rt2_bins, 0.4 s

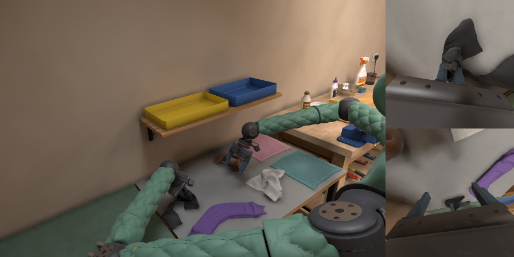R 740 -72 104, 5 50 -87, -100 9 0, 100. L 796 195 37, 9 -38 -92, -22 89 -39, 12. Camera -50 678 856, 75 -49 -43, -57 -82 -6

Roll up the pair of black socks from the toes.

0 128 130 128 128 128 128 22 127 132 126 75 116 130 240
